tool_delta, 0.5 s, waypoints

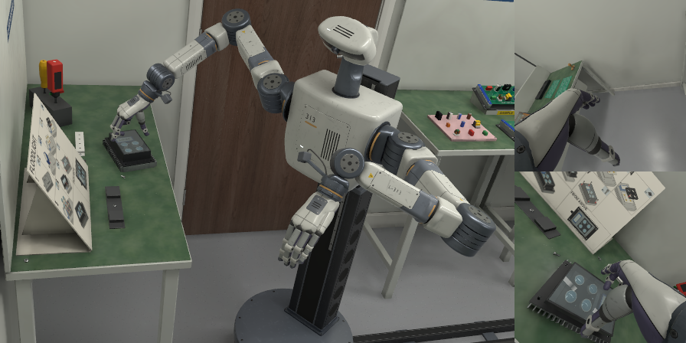R -279 1053 1808, 0 100 1, -87 0 -50, 85, tips 15 -12 123, 19 106 124, 5 69 116, -10 40 66, -21 39 59. L 225 885 1109, 0 100 0, 64 0 77, 96, tips 15 12 123, 21 -106 124, 4 -106 125, -13 -107 122, -28 -104 102. Base. Camera 1130, 8 53 84, 99 -14 0

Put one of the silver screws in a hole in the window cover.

R500500501500501500486t500503501i496499500m501475459r500501500l501500500 L500500500 B500500500
